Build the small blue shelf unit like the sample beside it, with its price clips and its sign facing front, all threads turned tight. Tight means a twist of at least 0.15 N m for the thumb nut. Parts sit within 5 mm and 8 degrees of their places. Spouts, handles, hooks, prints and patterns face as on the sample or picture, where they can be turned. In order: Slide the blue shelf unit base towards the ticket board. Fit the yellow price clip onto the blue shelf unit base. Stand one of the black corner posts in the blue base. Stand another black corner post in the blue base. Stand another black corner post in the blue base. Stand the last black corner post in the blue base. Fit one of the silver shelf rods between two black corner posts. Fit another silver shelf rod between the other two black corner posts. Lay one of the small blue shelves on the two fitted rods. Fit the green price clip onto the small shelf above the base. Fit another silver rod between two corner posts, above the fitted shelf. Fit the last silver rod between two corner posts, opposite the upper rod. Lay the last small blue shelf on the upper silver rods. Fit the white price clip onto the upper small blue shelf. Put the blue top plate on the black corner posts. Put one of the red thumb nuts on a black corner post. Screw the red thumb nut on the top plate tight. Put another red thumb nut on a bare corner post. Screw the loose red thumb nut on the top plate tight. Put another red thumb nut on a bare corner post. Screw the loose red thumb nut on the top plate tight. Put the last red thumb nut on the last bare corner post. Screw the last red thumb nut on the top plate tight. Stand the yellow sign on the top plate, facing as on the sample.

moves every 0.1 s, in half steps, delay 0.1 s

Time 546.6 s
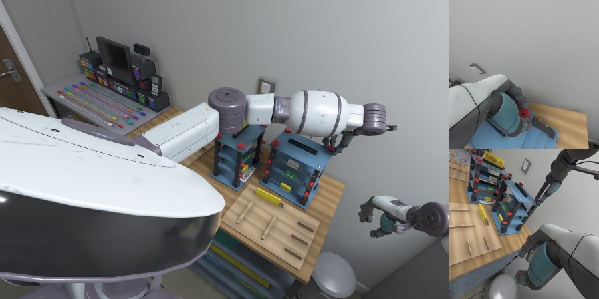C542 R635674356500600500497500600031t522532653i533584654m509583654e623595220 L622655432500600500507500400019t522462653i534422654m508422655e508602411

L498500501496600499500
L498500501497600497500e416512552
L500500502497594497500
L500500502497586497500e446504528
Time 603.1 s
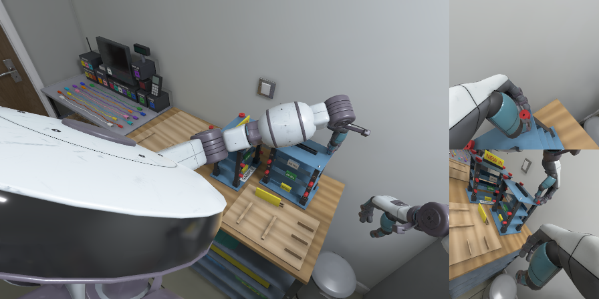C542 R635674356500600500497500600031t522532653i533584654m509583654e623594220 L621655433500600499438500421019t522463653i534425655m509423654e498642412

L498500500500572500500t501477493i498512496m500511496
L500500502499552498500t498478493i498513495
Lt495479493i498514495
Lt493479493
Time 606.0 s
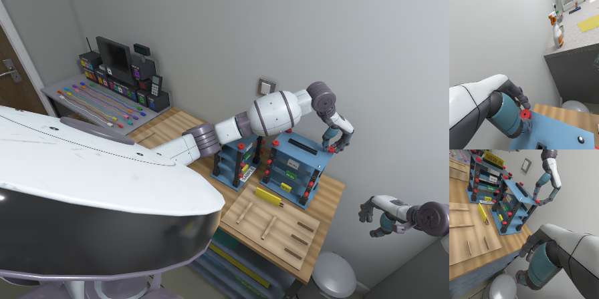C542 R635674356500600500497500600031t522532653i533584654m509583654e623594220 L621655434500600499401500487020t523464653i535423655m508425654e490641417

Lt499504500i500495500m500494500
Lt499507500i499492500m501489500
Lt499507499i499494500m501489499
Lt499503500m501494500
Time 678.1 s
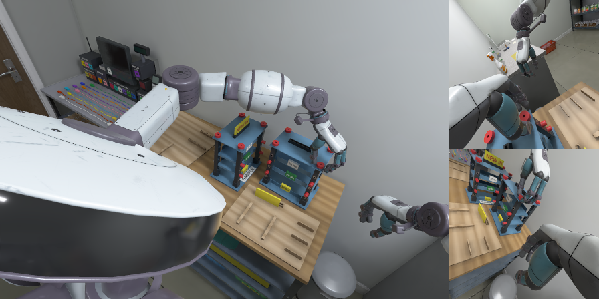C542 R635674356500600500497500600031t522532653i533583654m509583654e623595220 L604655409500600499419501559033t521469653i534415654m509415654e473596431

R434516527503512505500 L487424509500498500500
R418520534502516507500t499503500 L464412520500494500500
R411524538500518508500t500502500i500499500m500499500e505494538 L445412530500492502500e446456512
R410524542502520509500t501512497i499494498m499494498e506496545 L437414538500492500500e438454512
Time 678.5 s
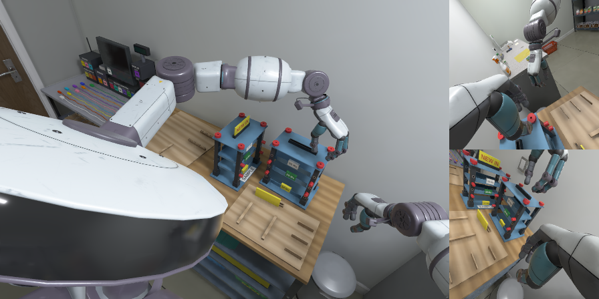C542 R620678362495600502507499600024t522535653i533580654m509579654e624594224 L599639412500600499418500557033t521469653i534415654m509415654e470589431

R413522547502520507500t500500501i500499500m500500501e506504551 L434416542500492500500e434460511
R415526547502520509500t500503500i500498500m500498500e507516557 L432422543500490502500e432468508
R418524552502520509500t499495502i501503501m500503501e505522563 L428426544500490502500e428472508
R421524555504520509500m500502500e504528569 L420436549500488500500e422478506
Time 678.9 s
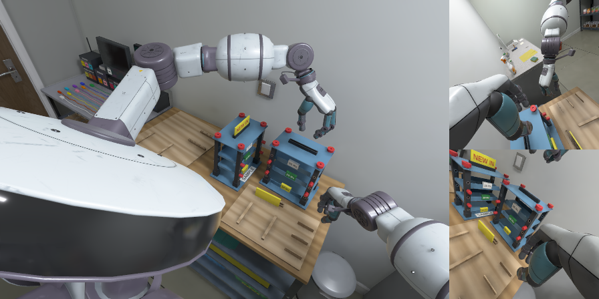C542 R601683372490599504522499598018t522539653i533577654m509577654e625595235 L585621421500600499414500551033t521469653i534415654m509415654e455581434

R423524562504520509500e501534574 L413454553500488500500e416486509
R426524567502520509500e499538582 L408466556500488502500e412494506
R433522572502520509500e494538587 L406476558500486502500e411500503
R439526576502518509500e489540590 L406492560500486502500e409508501
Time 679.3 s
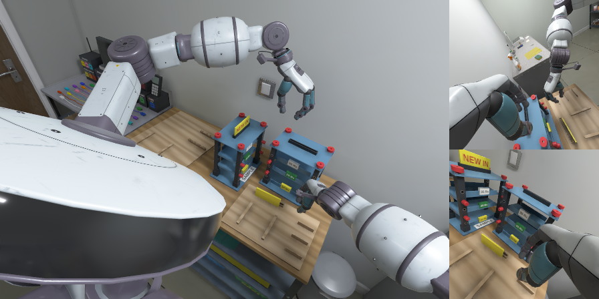C542 R585688386484598507536499593022t521537653i534579654m509579654e626601251 L566612432500600500410500543033t521469653i534415654m509415654e437577435

R442526579502518507500e484538591 L406500560500488500500e408512498
R444532577502518507500e481542590 L404510559500488500500e411518495
R451538566503516505500e479546577 L404520557500486502500e413522494
R466538549503512505500e483542555 L406526558500486502500e416524490
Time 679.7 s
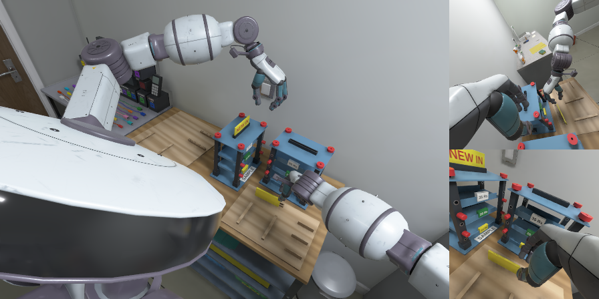C542 R572694402479597511548501588022t521537653i534579654m509579654e622610271 L545613445500600500406500534033t521469653i534415654m509415654e417580435

R481532528501508502500e488532532 L409536554500488500500e418528489
R494518509e495516513 L413542553500488500500e421530485
L416550550500488502500e426528482
L418558548500488502500
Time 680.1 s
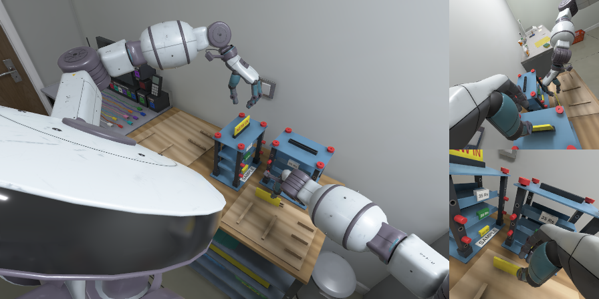C542 R569700408478597512553501585022t521537653i534579654m509579654e619616279 L526621457500600500403500525033t521469653i534415654m509415654e399586432

L421564547500490500500
R498504500 L423574545500490500500
L428576544502490500500
L432578543502490500500
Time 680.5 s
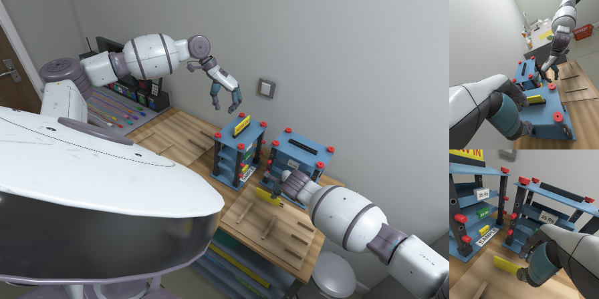C542 R568700408478597512553501585022t521537653i534579654m509579654e619616279 L509635467500600500401501517033t521469653i534415654m509415654e385594428

L435582540500492502500
L438586537500492502500
L440588537500492500500
L442590536500492500500
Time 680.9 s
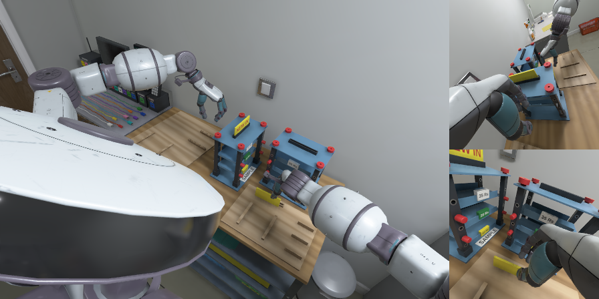C542 R568700408478597512553501585022t521537653i534579654m509579654e619616279 L495653475500600500401500511033t521469653i534415654m509415654e375600424

L447582531502492500500
L457570525502494500500e480506489
L471548518500496500500
L488520507
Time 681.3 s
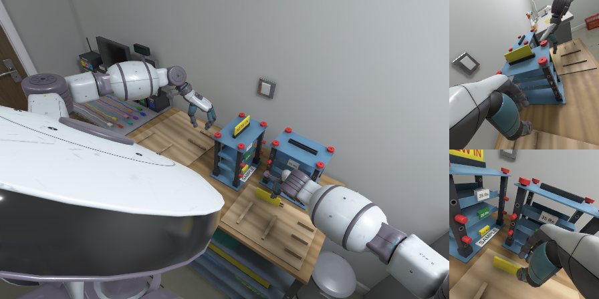C542 R568700408478597512552501585022t521537653i534579654m509579654e619616279 L484670481500600500400500505033t521469653i534415654m509415654e370603421

R502498500
hold
L500500500
hold
hold
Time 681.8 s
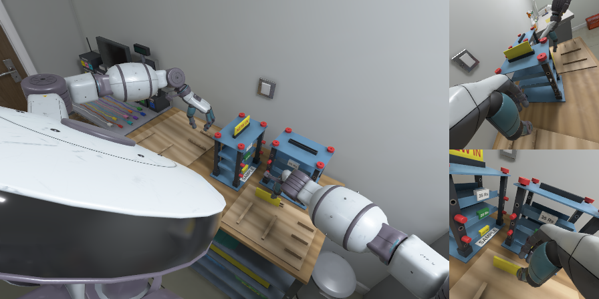C542 R568700408478597512552501585022t521537653i534579654m509579654e619616279 L484671482500600500400500505033t521469653i534415654m509415654e369603420

hold
hold
R502522499502500500500
R502544499
R500552498
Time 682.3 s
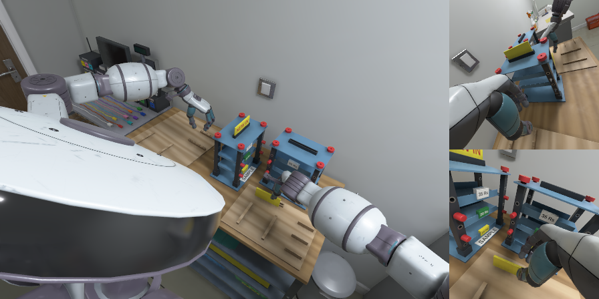C542 R569703407478597513553500585022t521537653i534579654m509579654e619617279 L484671482500600500400500505033t521469653i534415654m509415654e369603421

R500536500e497520503
R502520500e498508501 L500500500
Re500502500
R500498500
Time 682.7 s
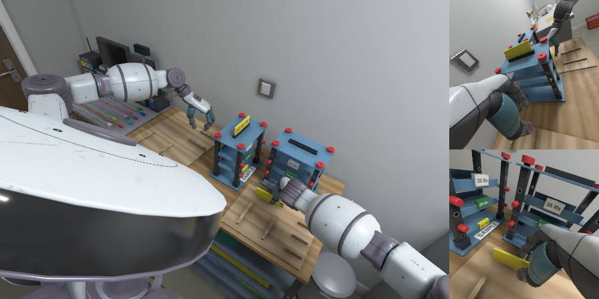C542 R569710408478597513552500585022t521537653i534579654m509579654e619623279 L484671482500600500400500505033t521469653i534415654m509415654e369604421

hold
Rt500503500i500499500m500499500
Rt500506500i500496500m500495500
hold
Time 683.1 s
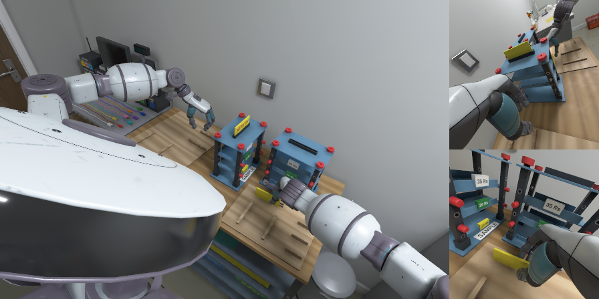C542 R569709407478597513552500585020t521538653i534579654m509579654e619623279 L484671482500600500400500505033t521469653i534415654m509415654e369604421

Rt500505500i500495500m500495500
Rt500505500i500495500m500495500
Rt500505500i500495500m500495500
Rt500505500i500495500m500495500
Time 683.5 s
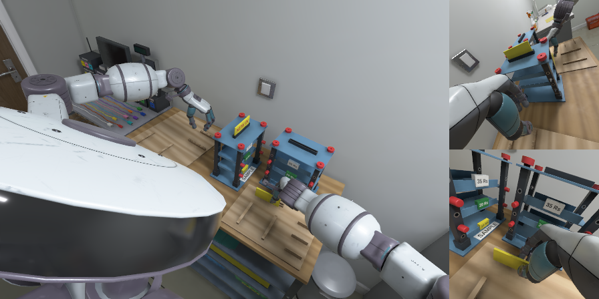C542 R569710407478597513552500585007t522545654i534573655m509572654e619623279 L484671482500600500400500505033t521469653i534415654m509415654e369604421

Rt500505500i500495500m500495500
Rt500501500i500499500m500499500
Rt501510497i499497499m500496498
Rt502519493i498493497m499493496
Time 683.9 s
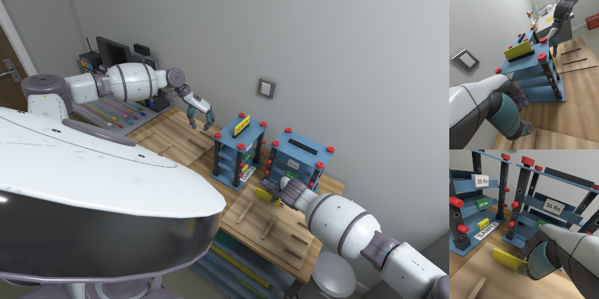C542 R569709407478597513552500585003t522546654i534570655m509570655e619623279 L484671482500600500400500505033t521469653i534415654m509415654e369604421

Rt502524490i497489495m499489494
hold
R500492500t502523491i498488495m499488494
R500484500
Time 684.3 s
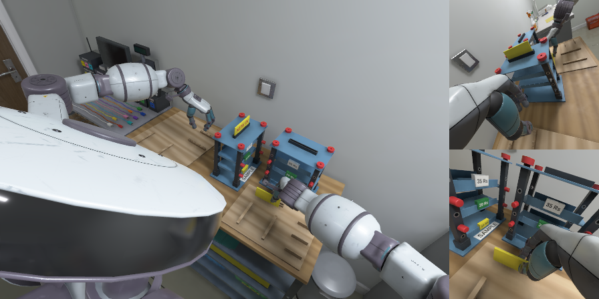C542 R569710407478597513552500585000t522549653i533570654m509569654e619623279 L484671482500600500400500505033t521469653i534415654m509415654e369604421

R500474500i498488496
R500470500
R500464500e502474499
R500464500e502472499
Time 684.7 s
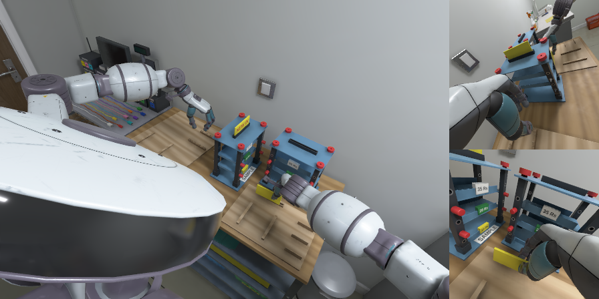C542 R569704407478597513553500585000t522549653i534569655m509569654e619620278 L484671482500600500400500505033t521469653i534415654m509415654e369604421

R500474500e502480500
hold
hold
hold
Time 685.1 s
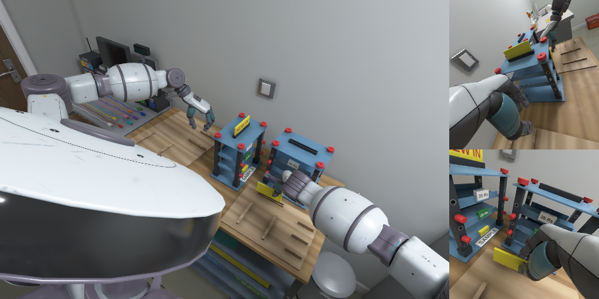C542 R569700407478597513553500585000t522549653i533569655m509569654e620616278 L484671482500600500400500505033t521469653i534415654m509415654e369603421

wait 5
R500500502
hold
hold
hold
R471484491501492496500 L507484487503510497500t500497500i500502500m500502500
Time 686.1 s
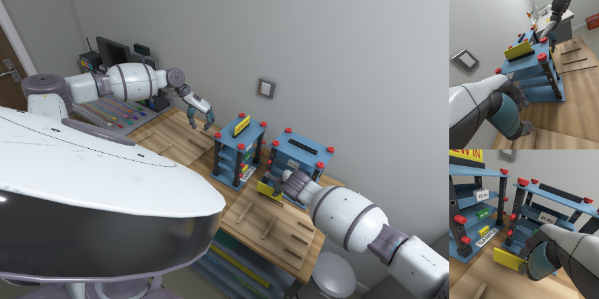C542 R569700408478597513552500585000t522549653i533569655m509569654e620616278 L484671482500600500400500505033t521469653i534415654m509415654e369603421

R443468482502482492500 L517468473506522493500t500495499i500501500
R421454477503474488500e500468510 L521456462508530492500t501485497i499506499m500506498
R412450473503470486500e498460516 L522454458508532492500t500499500i500501500m500501500
R408448472503470486500e495460519 L525450457508534492500t500495499i499502500m500503499
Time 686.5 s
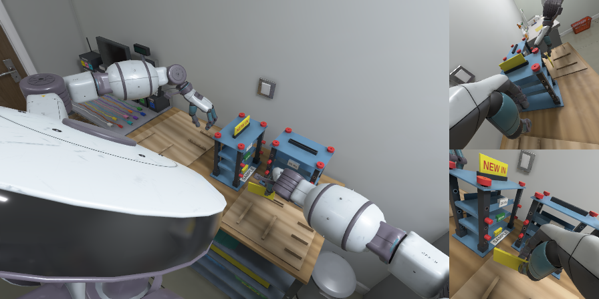C542 R556692404483598512540495592000t522549653i533569655m509569654e620613279 L488664476505600504402504522021t522460652i533419654m509419653e369603420

R412452473503470486500e493462521 L525452457508536492500t499507502i500499501m500498501
R425458478501474488500e492464523 L527450457508536492500
R441466482500480492500e493470521 L526452459508536492500
R465482490501488496500e497484512 L527452457506536491500t500502500
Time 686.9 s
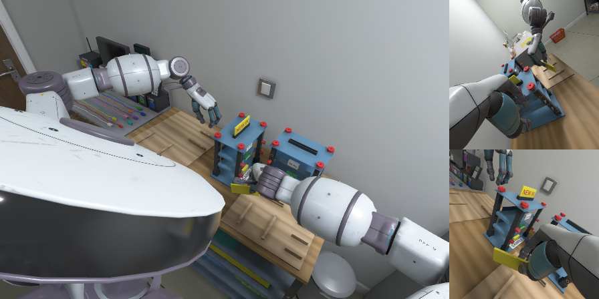C542 R539683398490599512520490598000t522549653i533569655m509569654e618605284 L493653467513599509412507547026t521465653i533418655m509418654e369601421

R489492495 L527450457506536491500
L525456457508534492500
L523462454508534492500
L520474449508536492500
